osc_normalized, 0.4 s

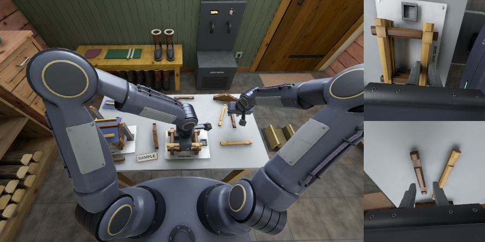R 503 -298 58, 33 -4 -94, 11 99 0, 35. L 314 -21 87, 0 0 -100, -100 0 0, 16. Base. Camera 43 -3 693, 55 -1 -83, -2 -100 0

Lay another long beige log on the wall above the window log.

[0.021, -0.056, -0.046, 0.005, -0.012, 0.082, 0.37, 0.000, 0.000, 0.000, 0.000, 0.000, 0.000, 1.00, 0.000, 0.000, 0.000]
